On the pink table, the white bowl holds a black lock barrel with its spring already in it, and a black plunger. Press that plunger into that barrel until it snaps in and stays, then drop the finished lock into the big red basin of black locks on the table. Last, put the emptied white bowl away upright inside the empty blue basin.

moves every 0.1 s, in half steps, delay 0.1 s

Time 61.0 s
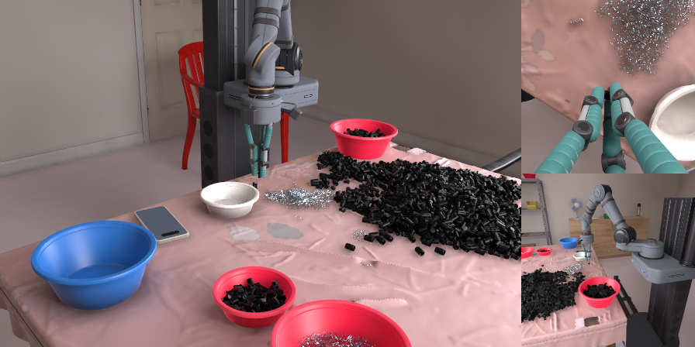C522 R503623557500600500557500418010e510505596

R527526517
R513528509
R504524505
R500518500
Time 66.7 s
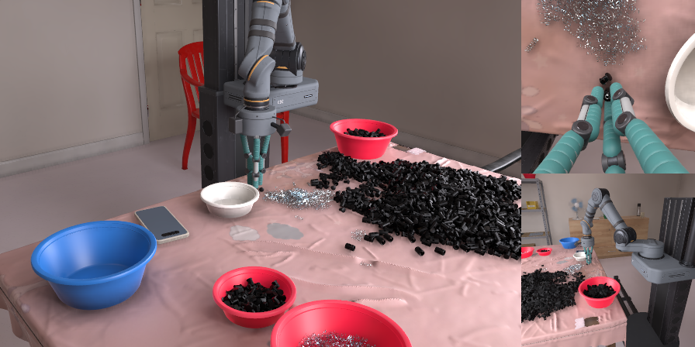C522 R498628555500600500507500400012e508508593

R541492529
R540506528
R527516521
R512520511
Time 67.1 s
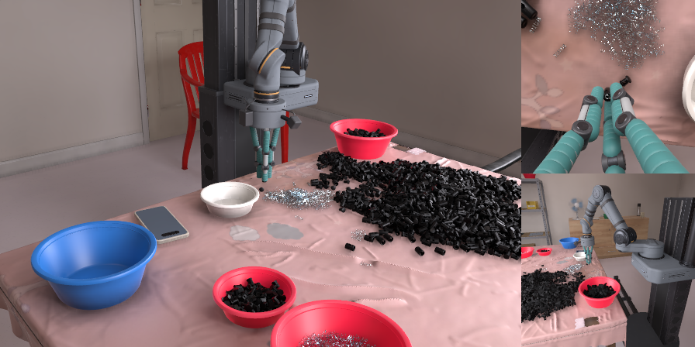C522 R505626560500600500507500400012e513506596

R505518503
hold
R500504500499500502510
R498502499499500502507
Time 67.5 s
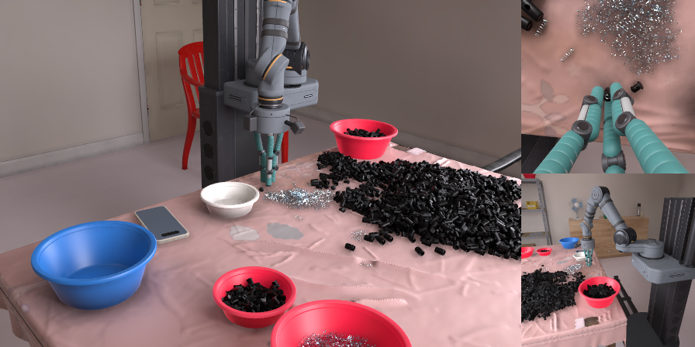C522 R507630562500600500507500400011e514508595

R500500500500500500500
hold
hold
hold
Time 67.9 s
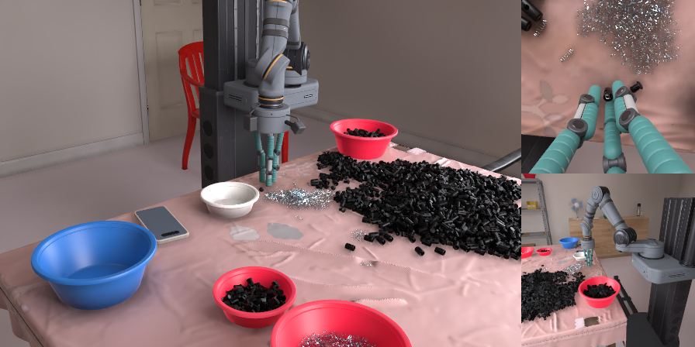C522 R507630562500600500507500400019e514508595

R500480500
R497462496498500499500e495476522
R489470478488500498500
R479490459480500499500
